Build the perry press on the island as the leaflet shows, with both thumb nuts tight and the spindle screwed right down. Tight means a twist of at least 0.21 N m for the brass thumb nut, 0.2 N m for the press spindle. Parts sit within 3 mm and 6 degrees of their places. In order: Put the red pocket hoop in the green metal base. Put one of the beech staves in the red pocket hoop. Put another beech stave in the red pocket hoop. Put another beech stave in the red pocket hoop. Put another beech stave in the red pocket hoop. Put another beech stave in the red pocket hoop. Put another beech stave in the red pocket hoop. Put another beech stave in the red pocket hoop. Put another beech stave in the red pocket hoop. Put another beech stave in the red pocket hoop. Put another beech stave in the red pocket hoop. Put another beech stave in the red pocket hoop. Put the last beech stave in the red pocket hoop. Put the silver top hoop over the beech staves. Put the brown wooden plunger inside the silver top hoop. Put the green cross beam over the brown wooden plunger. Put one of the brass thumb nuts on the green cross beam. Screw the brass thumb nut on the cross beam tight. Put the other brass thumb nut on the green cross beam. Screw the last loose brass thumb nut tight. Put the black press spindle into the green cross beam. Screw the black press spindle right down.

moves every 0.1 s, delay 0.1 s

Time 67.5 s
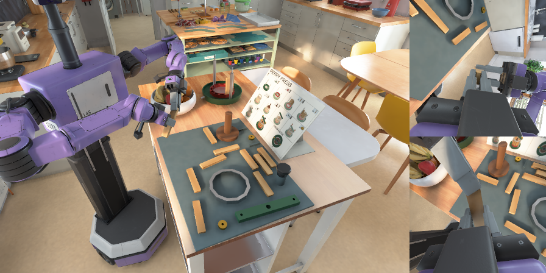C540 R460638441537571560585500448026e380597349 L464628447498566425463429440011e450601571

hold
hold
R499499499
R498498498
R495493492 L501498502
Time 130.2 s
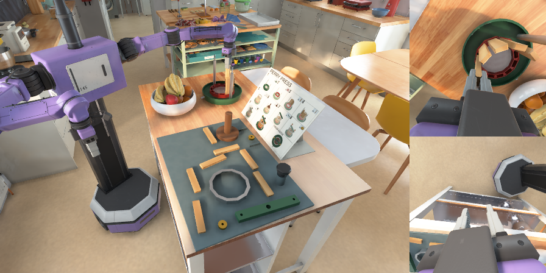C540 R385654415500600500437500578038e304606397 L532649603500600500446500416011e448600607

L500515499
L500518500
L500517500
L499513500500500500500
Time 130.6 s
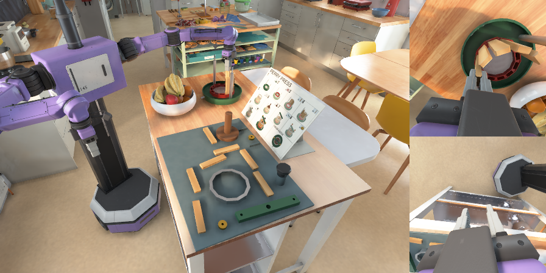C540 R385654415500600500437500578038e304606397 L532653602500600500445500416011e448601607

L499507500
hold
hold
L500500500
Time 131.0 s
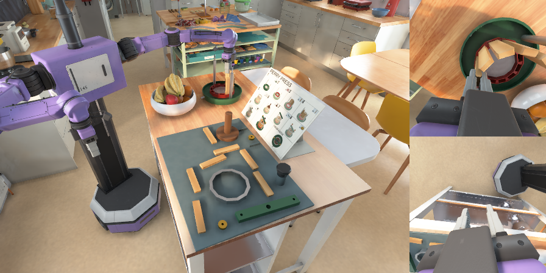C540 R385654415500600500437500578038e304606397 L532657603501600500445500416011e448602608

hold
hold
hold
L500500500500500500514
L500500500500500500509
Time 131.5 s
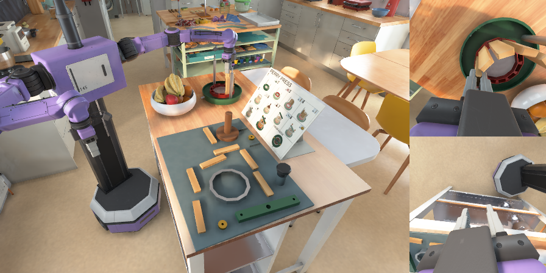C540 R385654415500600500437500578038e304606397 L532657602500600500445500416011e448602607

hold
hold
L499498500
L499497500
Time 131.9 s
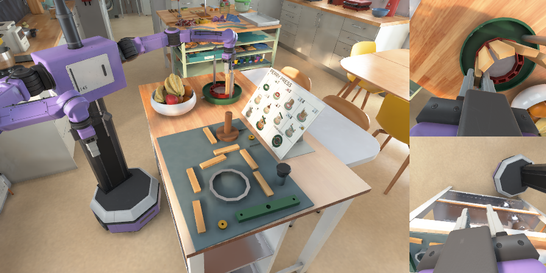C540 R385654415500600500437500578038e304606397 L532657603500600500445500416020e448602607

L499488500
L499475499
L495459493499500501500
L488447483498501502500
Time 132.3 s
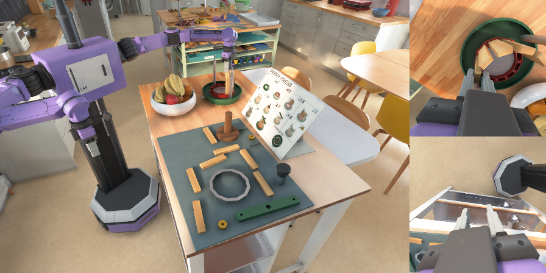C540 R385654415500600500437500578038e304606397 L532654603500600500446500416020e448601608

L480442473496501504500
L474442465495502505500
L470447458493502506500
L466453453492502506500
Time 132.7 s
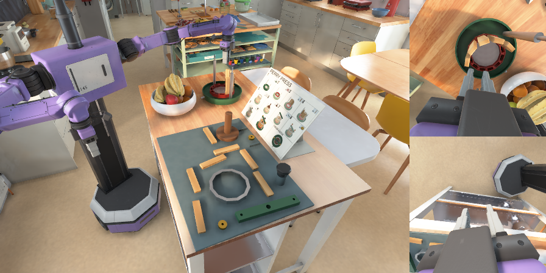C540 R385654415500600500437500578038e304606397 L526633594497600495445494417020e447598609

L463463448492502507500
L460475444491502508500
L458486441491502509500
L456494440490502509500
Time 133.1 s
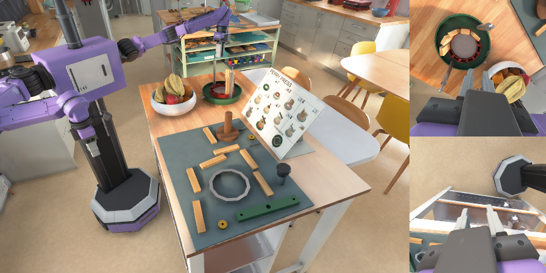C540 R385654415500600500437500578038e304606397 L514621576490598486444483419020e445599610

L456498440490502509500
L456499440489502509500
L456499440489502509500
L456499440489502508500
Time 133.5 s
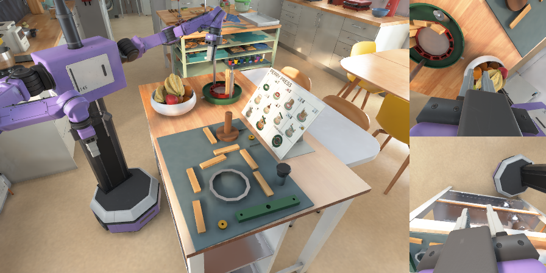C540 R385654415500600500437500578038e304606397 L501620559482596477444471423020e445600612

L456499440490502508500
L456499440490502508500
L456499440490502508500
L456499440489502508500e506497494
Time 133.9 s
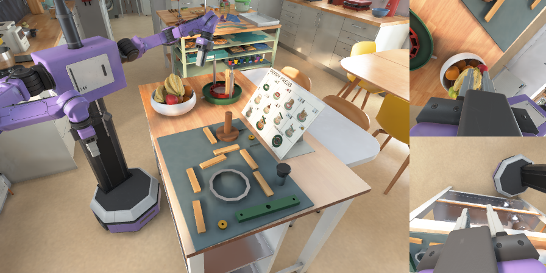C540 R385654415500600500437500578038e304606397 L487620539473591467445458428020e445600611

L456499440489502508500e507496492
L456499440489502509500e508495490
L456498440489502508500
L457498441489502508500
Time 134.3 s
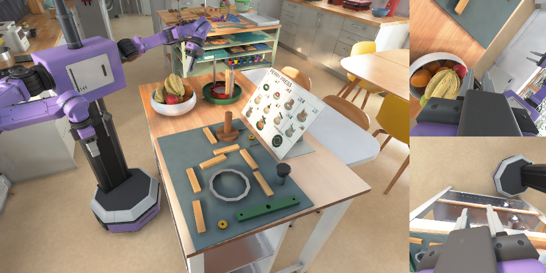C540 R385654415500600500437500578038e304606397 L472620519465584458448445435020e447598609

L458498443490502508500
L461498446490502508500
L467498456492501506500
L477499469494500504500
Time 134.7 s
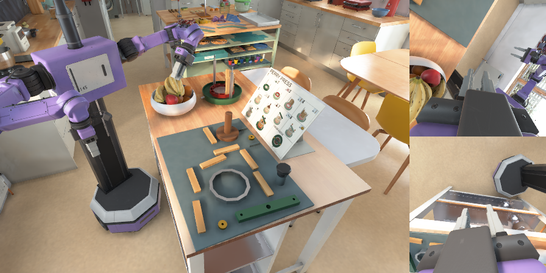C540 R385654415500600500437500578038e304606397 L458619500457575451451434442020e450594603

L487500483
L494500492498500501500
hold
hold
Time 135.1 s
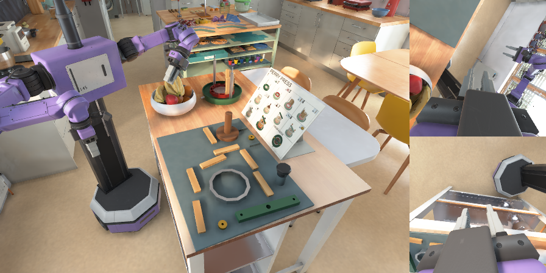C540 R385654415500600500437500578038e304606397 L452619492454572447453430446020e452592600

hold
B500500497
B500500487
B500500471
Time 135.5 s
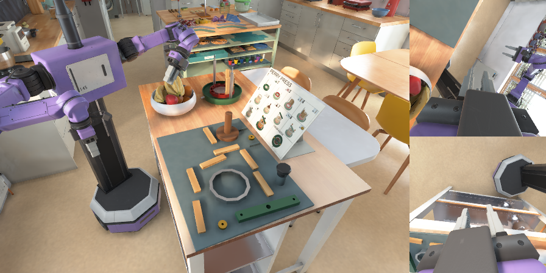C540 R385654415500600500437500578038e303606397 L452619492454571447453430446020e452592600

R499500499 B500500455
B500500443
L498500497 B500500434
R498500499 B500500427
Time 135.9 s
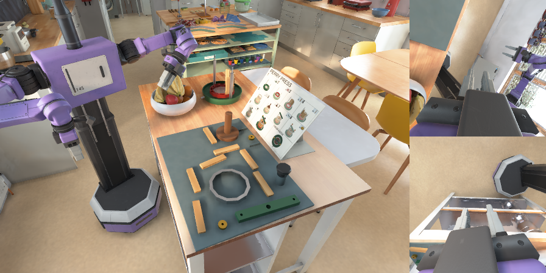C540 R369654409500600500448500586038e289606402 L446619477447571454447430453020e460592587

B500500423
B500500424
B500500428
B500500435
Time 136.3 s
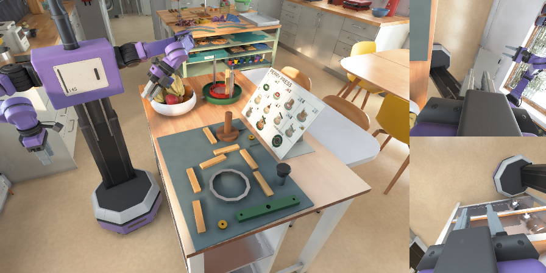C540 R343654405500600500468500595038e263606415 L432619454438571467438430466020e469592559

B500500444
B500500457
R501500501 B500500471
R502500501 L502500501 B500500487
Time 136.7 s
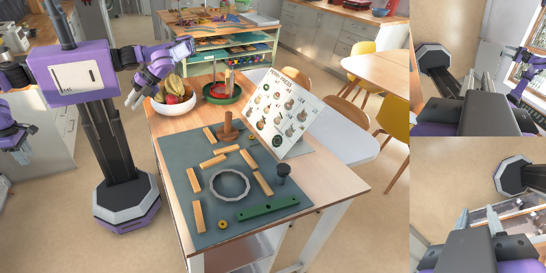C540 R324654405500600500483500598038e245606429 L420619441434571476433430475020e473592537

L503500502 B505500497
B516500502
R502500499 L502500500500500501500 B529500501
L501502495 B540500501
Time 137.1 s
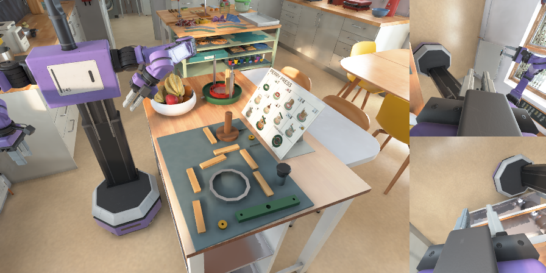C540 R324653403500600499484501599038e244606429 L421618438434571476433430477020e474592531

B550500501
B559500501
B565500500
B567500500
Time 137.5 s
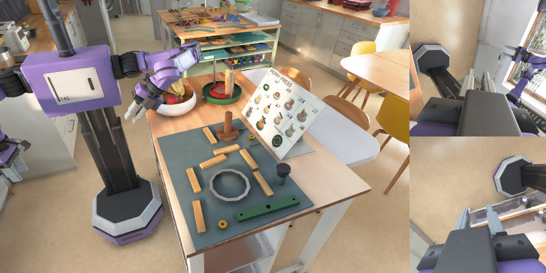C540 R332654382500600500484500599038e251606410 L428619416433571477433429476020e480593513

B568500501
B567500501
B563500500
B556500500
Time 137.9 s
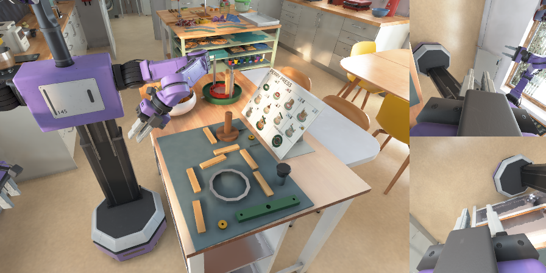C540 R342654355500600500484500599038e260606384 L438619390433571477433429476020e490592487

B547500500
B536500500
B524500500
B512500501
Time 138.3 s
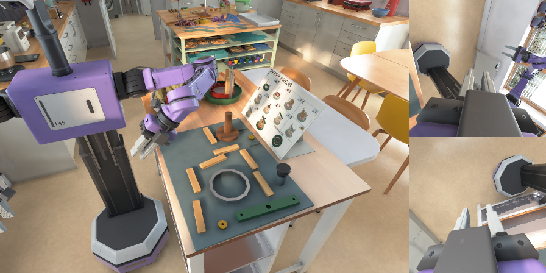C540 R348654337500600500484500599038e268606363 L444619371433571477434429476020e497592466

B503500503
B499500507
B499500514
B500500521
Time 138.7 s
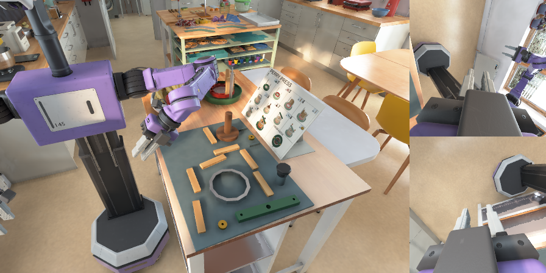C540 R349654337500600500482500598038e269606361 L445618373434571476434429475020e497592467

L502501499 B500500528
B500500535
R501500500 B500500541
L500499502 B500500547
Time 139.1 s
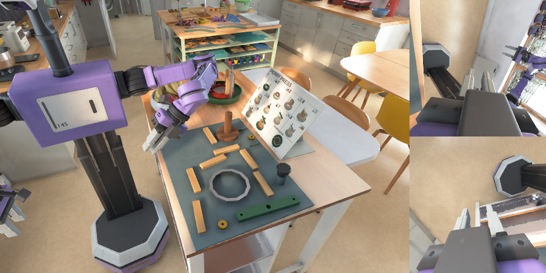C540 R362654336500600500472500596038e280606352 L454619381436571469437429469020e496593481

B500500552
R501500500 B500500558
L501500500 B500500563
B500500568
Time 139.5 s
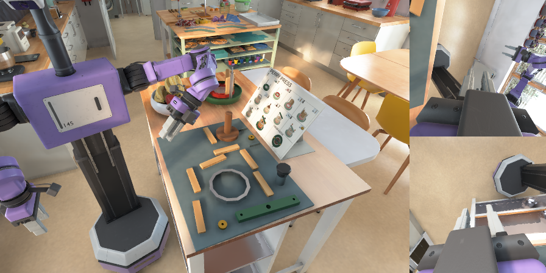C540 R379654337500600500459500591038e293606343 L464619395441571461442429460020e492593496

B500500572
R500499501 B500500575
L500500501 B500500579
B500500582
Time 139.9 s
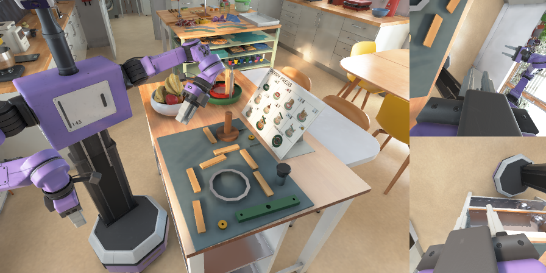C540 R404654344500600500441500581038e318606332 L475619418451571449451429449020e482593522

B500500585
B500500587
B500500588
B500500589
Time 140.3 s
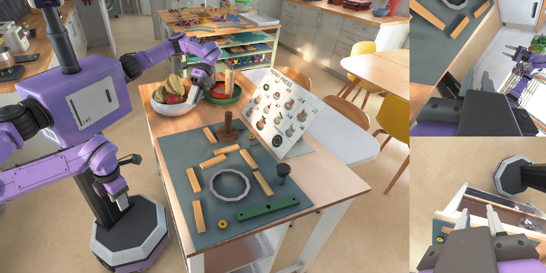C540 R431654357500600500423500564038e350606325 L482619446464571439465429439020e463593549

B500500590
B500500591
B500500590
B500500588
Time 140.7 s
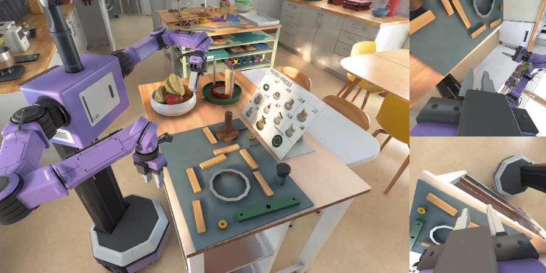C540 R455654379500600500409500542038e384606326 L481619477481571432482429432020e437593572

B500500587
B500500585
B500500582
B500500579
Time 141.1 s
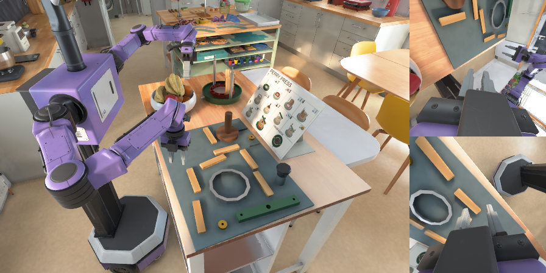C540 R472654404500600500402500519038e417606336 L472619506499571429499429429020e406593587

B500500576
B500500572
B500500567
B500500562
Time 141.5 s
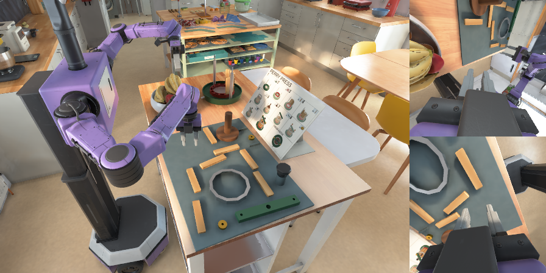C540 R481654429500600500400500498038e442606351 L460619529514571431514429431020e377593594

B500500557
B500500552
L500500499 B500500546
R500500499 B500500540
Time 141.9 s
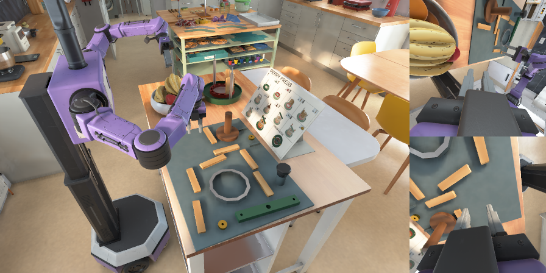C540 R484654448500600500402500482038e459606366 L447619543525571434525429434020e354593594

B500500534
B500500527
R500500499 B500500521
L501499499 B500500514
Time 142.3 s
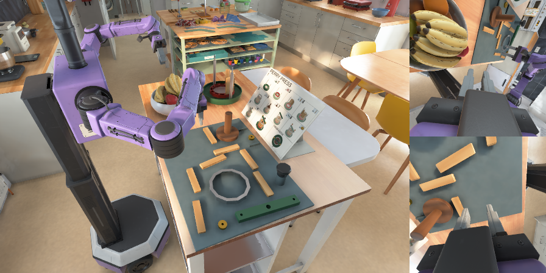C540 R484654459500600500404500473038e468606376 L439619551531571436531429437020e341593593

R500500498 B500500507
L501500499
hold
hold
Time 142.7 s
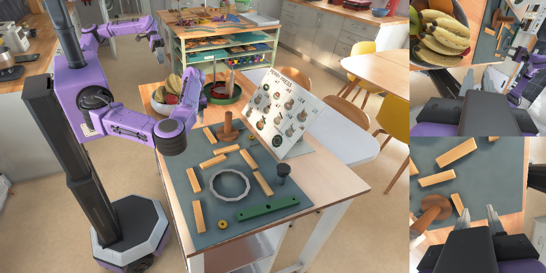C540 R484654461500600500404500471038e470606379 L438619552532571437532429437020e337593592

hold
hold
R501500499500503500503
R502500498500506500500
R505500496500512500500
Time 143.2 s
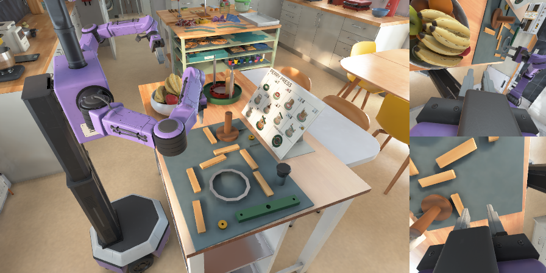C540 R484654461500600500404500471041e470606378 L438619552532571437532429437020e337593592

R506500495500517500500
R508500494500522500500
R508500494500524500500
R509499493500524500500
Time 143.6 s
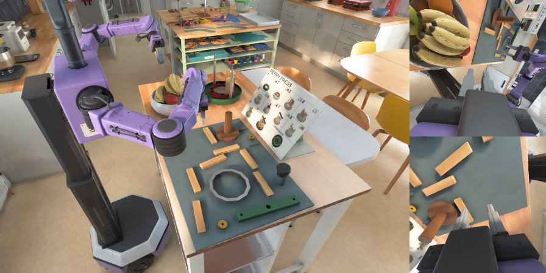C540 R487654459500600500400500492041e469605377 L438619552532571437532429437020e337593592

R509499493500524500500
R509500493500524500500
R509500493500525500500
R509500493500525500500e498501496
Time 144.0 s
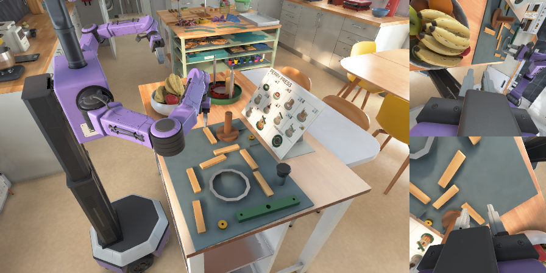C540 R489654457500600500401500517041e469604376 L438619552532571437532429437020e337593592

R509500493500525500500
R509500493500524500500
R509500493500524500500
R509500493500524500500
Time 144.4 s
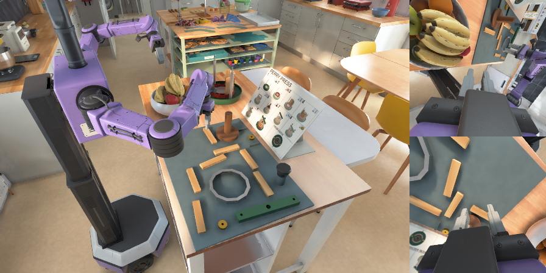C540 R492654455500600500410500544041e468604375 L438619552532571437532429437020e337592592

R509500493500524500500
R509500493500524500500
R509500492500525500500
R509499493500525500500
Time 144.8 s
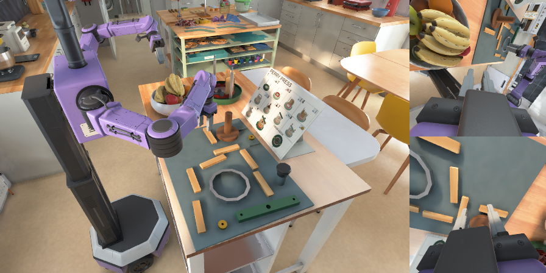C540 R495654452500600500426500568041e467603373 L438619552532571437532429437020e337592592

R509499493500525500500
R509500493499524500500
R509500493499524500500
R509500493500524500500e498500497
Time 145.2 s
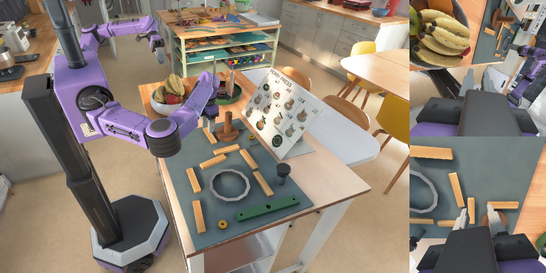C540 R499654450500600500449500586041e466601372 L438619552532571437532429437020e337592592

R509500493500524499500e498501497
R509500493500525499500e498501497
R509500493500525500500e499501498
R509500493500525500500
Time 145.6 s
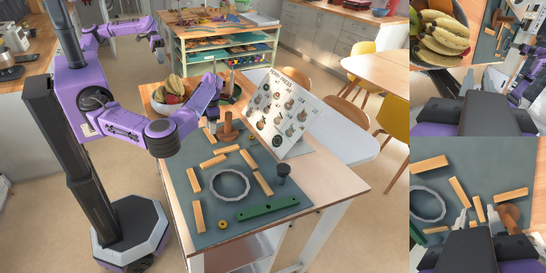C540 R502654448500600500475500597041e466601372 L438619552532571437532429437020e337593592

R509500493500524500500
R509500493500524500500
R509500493500524500500
R509499492500524500500
